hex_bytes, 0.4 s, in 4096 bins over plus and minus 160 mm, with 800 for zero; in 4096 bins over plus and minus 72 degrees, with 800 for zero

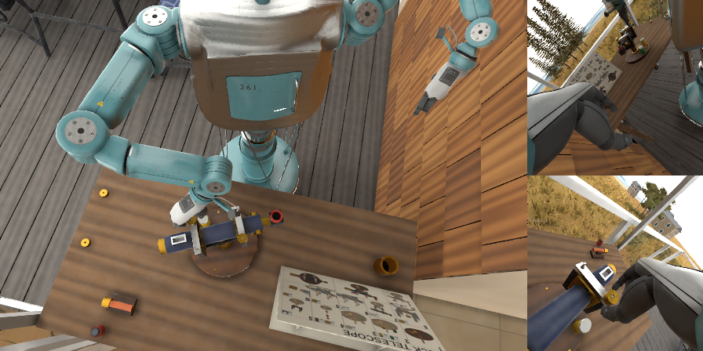R -174 887 193, 1 100 0, -90 0 -43, 21, tips 14 21 124, 15 73 125, 7 43 70. L 481 817 525, 0 100 0, 56 0 83, 33, tips 15 -14 124, 15 -80 125, 6 -44 74. Base. Camera 1122, 2 94 34, 100 -2 0

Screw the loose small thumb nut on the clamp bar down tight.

7FF8068038017FE4B9C578008008008008008008047FF80F800800800800800800A6F800800800800800800800800800800800800
